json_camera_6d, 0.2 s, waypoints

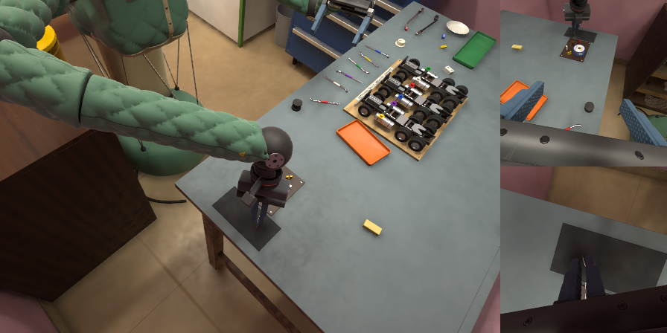R 19 124 743, -11 77 63, -97 -23 11, 8. L 229 -358 819, -44 89 12, -82 -45 36, 110. Camera 1532, 7 -53 -85
{"right": {"position": [0.019, 0.124, 0.743], "rotation": [-0.225, 0.597, -0.770, -0.968, -0.226, 0.108], "gripper": 0.008}, "left": {"position": [0.229, -0.358, 0.819], "rotation": [-0.373, -0.063, -0.926, -0.817, -0.451, 0.360], "gripper": 0.110}}

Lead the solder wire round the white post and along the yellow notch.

{"right": {"position": [0.017, 0.136, 0.753], "rotation": [-0.229, 0.594, -0.771, -0.967, -0.227, 0.113], "gripper": 0.009}, "left": {"position": [0.229, -0.359, 0.819], "rotation": [-0.374, -0.064, -0.925, -0.817, -0.450, 0.361], "gripper": 0.110}}
